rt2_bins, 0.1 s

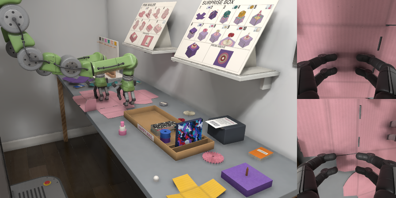R 582 -165 34, -2 24 -97, 0 97 24, 42, tips 18 -30 131, 18 29 131, -18 29 131, -18 -29 131. L 511 31 0, 1 0 -100, 0 100 0, 41, tips 18 29 131, 18 -28 130, -18 -29 131, -18 29 131. Base. Camera -4 -1423 533, 48 81 -33, 86 -51 1

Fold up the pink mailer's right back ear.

0 129 128 120 128 128 128 170 128 128 128 128 128 128 128 128 128 128 128 128 128 128 128 128 128 128 128 128 128 128 128 128 128 128 128 128 128 128 128 128 128 128
